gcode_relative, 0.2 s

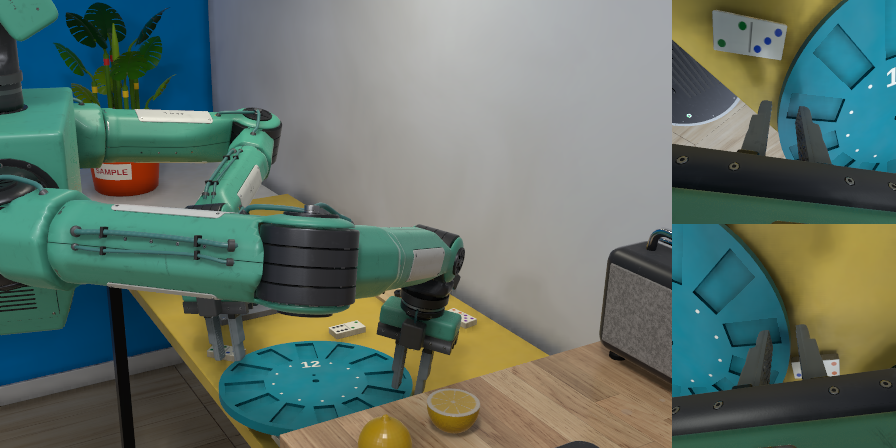R 608 -214 807, -13 3 -99, 82 -57 -12, 25. L 361 -46 804, 10 -12 -99, 82 -55 15, 25. Base. Camera 227 -1295 1461, 23 92 -33, 97 -24 0

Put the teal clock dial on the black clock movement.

T1 G91 G1 X-1.3 Y0.4 Z-8.1
T2 G91 G1 X0.7 Y-0.9 Z-8.3 A0.1 B-0.2 C0.0 S25.0
